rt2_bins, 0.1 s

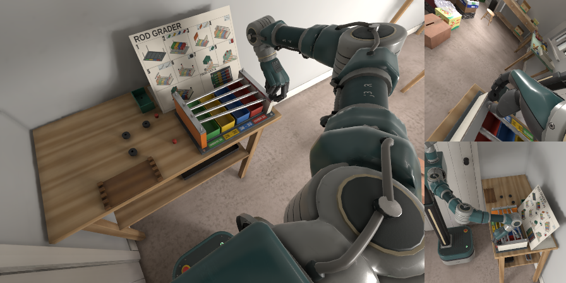R 437 -515 110, 1 0 -100, -99 -13 -1, 30, tips 17 26 124, 23 71 124, 6 71 125, -10 43 56, -22 42 51. Base. Head -32 59. Camera 111 -41 628, 44 -27 -86, -53 -85 0

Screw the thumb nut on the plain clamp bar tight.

0 128 129 129 127 127 170 177 128 128 128 128 128 128 128 128 128 128 128 128 128 128 128 128 128 128 128 128
